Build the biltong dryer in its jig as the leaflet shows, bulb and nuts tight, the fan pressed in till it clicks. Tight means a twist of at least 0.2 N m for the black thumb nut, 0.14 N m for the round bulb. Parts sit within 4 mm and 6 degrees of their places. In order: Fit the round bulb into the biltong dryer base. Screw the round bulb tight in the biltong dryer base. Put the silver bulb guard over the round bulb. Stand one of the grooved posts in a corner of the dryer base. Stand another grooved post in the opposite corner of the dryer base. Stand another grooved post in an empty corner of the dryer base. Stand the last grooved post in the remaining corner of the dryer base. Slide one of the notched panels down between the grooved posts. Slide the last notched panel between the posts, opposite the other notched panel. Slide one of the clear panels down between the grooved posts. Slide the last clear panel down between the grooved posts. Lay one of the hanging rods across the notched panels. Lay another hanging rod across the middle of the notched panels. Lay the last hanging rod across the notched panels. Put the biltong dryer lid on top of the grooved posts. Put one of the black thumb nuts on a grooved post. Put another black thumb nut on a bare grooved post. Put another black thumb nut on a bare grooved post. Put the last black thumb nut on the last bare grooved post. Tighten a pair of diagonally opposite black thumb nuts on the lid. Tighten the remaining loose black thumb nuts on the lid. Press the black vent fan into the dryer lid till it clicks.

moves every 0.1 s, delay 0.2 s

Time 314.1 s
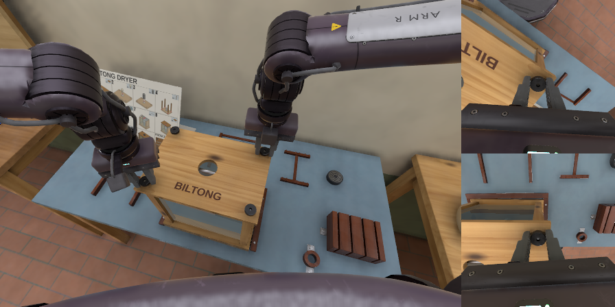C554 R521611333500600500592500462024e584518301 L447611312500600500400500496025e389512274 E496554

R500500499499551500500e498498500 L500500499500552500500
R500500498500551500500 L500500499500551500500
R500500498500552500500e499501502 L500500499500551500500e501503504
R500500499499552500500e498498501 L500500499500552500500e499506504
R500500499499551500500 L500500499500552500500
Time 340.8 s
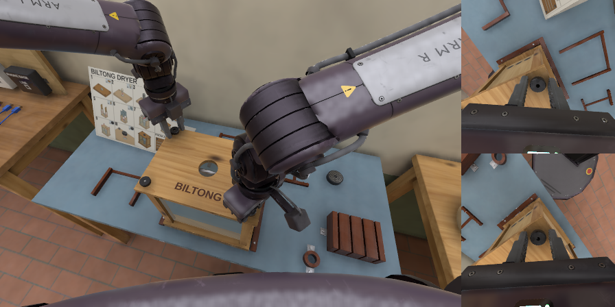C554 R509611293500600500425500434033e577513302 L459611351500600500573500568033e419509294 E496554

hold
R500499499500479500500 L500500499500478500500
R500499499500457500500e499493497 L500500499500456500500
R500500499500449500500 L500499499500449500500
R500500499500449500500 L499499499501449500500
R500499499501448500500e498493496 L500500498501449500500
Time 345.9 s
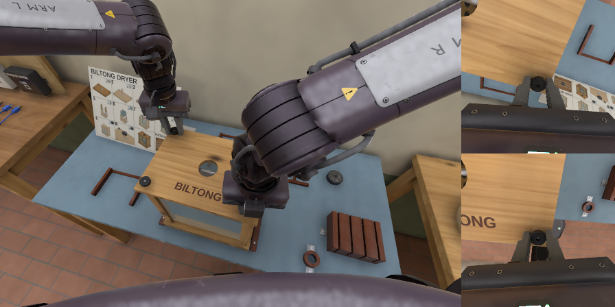C554 R509611293500600500596500471024e574506298 L459611351500600500403500526025e415514295 E496554

R500499499500552500500 L499499499500551501500e502503503
R500499499500552500500 L499499499500551501500
R500499499500551500500e502506503 L499499499500551501500e503500501
R500499499500551500500 L499499499500552501500
R500499499500551500500 L499499499500551500500e501503502
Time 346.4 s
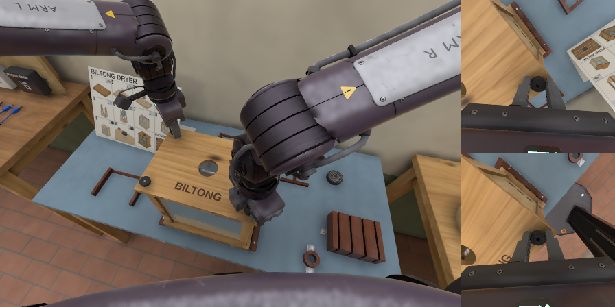C554 R508611293500600500529500404024e575509300 L459611351500600500468500595025e415515295 E496554

R500499499500552500510 L499499499501551500510
R500499499500552500509e502506503 L500499499501552500508
R500499499500548500500 L500499499500548501500
R500499498500530500500 L500499499500530501500
hold
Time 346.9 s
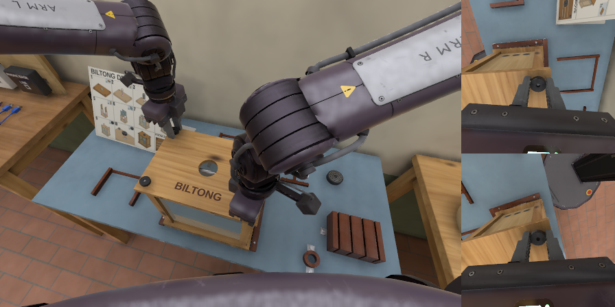C554 R508611293500600500437500422024e576513302 L459611351500600500560500580025e417512295 E496554

hold
hold
hold
hold
R500500499500478500500 L500499499500479500500
R500500499500457500500e499493497 L500499499501457500500
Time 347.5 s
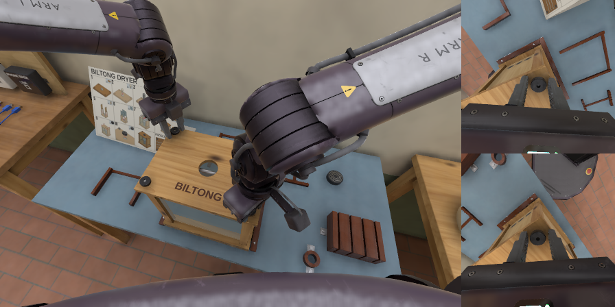C554 R508611293500600500425500434033e577514302 L459611351500600500573500568033e417511294 E496554

R500499499501450500500 L499500499501449500500
R500499499501449500500 L500499498500448499500
R500499499500448500500e498493496 L500499498500449499500
R500500499500448500500 L500499499500449500500
R501500499500448500500 L500500499500449500500
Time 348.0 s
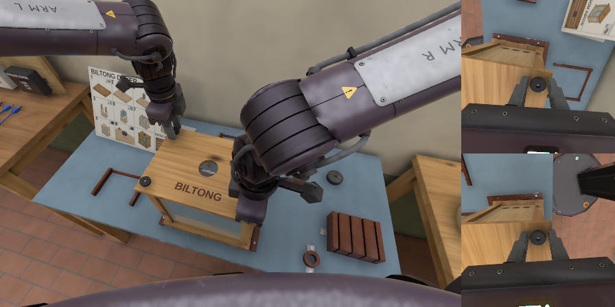C554 R509611293500600500495500400033e576510300 L459611351500600500501500600033e413517296 E496554

R501499498500448500500e498493496 L500500499500448500500
R500499499500449500500 L500499499500448500500e502503502
R500499499501449500500 L500499498500449500500e504499501
R500499498501449500500 L501499498500449500500e504499501
R500500498500449500500 L501499499500449500500
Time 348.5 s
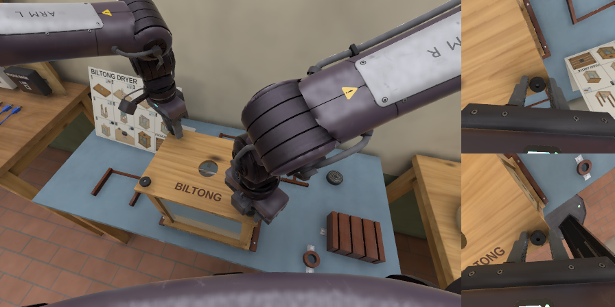C554 R509611293500600500574500433033e575507298 L459611351500600500423500564033e411521297 E496554

R500500499500448500500e497493496 L500499499501449500500e502501502
R500499500500448500500 L499500499500449500500
R501499499500449500500 L500499498500449500500e503499501
R500499499500449500500 L500500498500448500500e503499501
R500499499500448500500 L501499499500448500500e504498501
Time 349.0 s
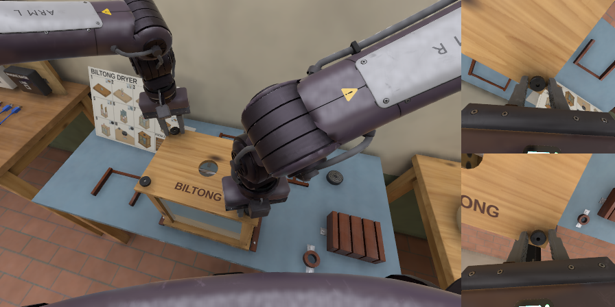C554 R508611293500600500594500534033e573502295 L459611351500600500407500464033e411521297 E496554

R500500499500448500500 L501499499500449500500
R500500499501449500500e497493494 L500499499500449500500e501502503
R501500499500449500500 L500500499500448500500e502500501
R500499499500449500500 L501499499500449500500e503499501
R500499499500449501500 L500499498500449500500e502500501
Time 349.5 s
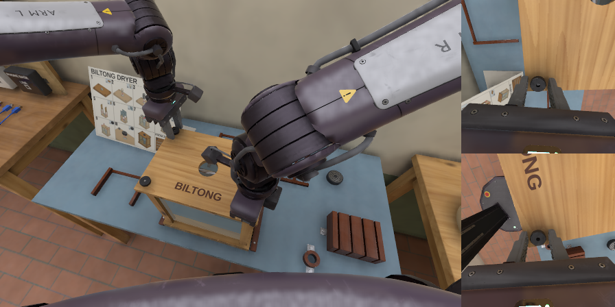C554 R509611293500600501524499597033e570497292 L459611351500600500478500402033e411521297 E496554

R501499499500448500500 L500499498500449500500e502500501
R500499498500448500500 L500499499500448500500e503501502
R500500499500449500500 L500500499500448500500e502503502
R501500499500449500467 L500500499500449500467e503501502
R500499499500449500500 L500499499500449500500
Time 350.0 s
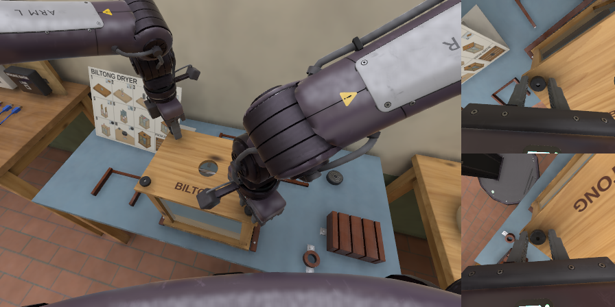C554 R508611293500600500433500574033e568494289 L459611351500600500569500428033e412521297 E496554

R500499498500452500500 L501499499501452500500e502500501
R500499499500470500500 L500500498500470500500
R501500499500493500500 L501498498500494500500
R501500499500520500500 L501499499500520500500e505495500
R500500499500541500500e502505506 L500499499500541500500
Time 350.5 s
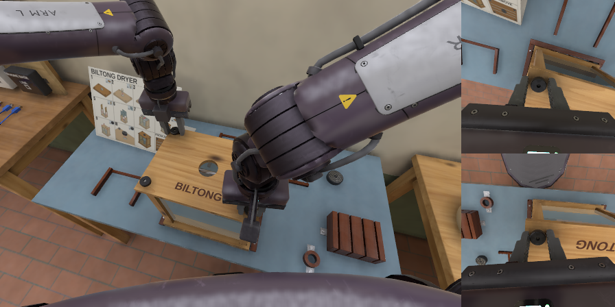C554 R509611293500600500400500509025e567491286 L459611351500600500600500493025e412521297 E496554

R500500499500550500500 L500499499500550500500
R500500499500552500500 L500499499500552500500
R500500499500552500500e505508507 L500499499500551500500
R500500499500551500500 L500499499500551500500
R500500499500551500500 L500499499500551500500e505498501
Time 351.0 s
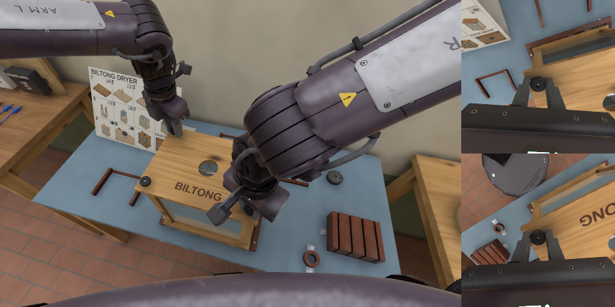C554 R508611293500600500430500571025e568494289 L459611351500600500572500430025e414517296 E496554

R500500499500552500500 L500499499500551501500e502503503
R500500499500552500500 L500499499500552501500e501504503
R500500499500551500500 L500499499500552500500
R500500499500551500500e504508506 L500499499500551500500e503501502
R501500499500552500500 L500499499500551501500
